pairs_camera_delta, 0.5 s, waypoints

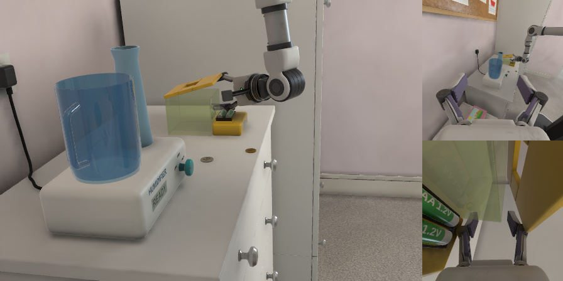R 13 -122 1152, -71 2 70, -22 -96 -19, 60. L -153 -103 222, -15 -25 96, 98 -15 11, 96. Camera 1143, -6 -94 -33

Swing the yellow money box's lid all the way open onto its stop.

R: position x=+30 y=-5 z=-35 rotation rx=-3.2 ry=+1.2 rz=+1.2 grip=-60 | L: position x=+0 y=+0 z=+0 rotation rx=+0.0 ry=+0.0 rz=+0.0
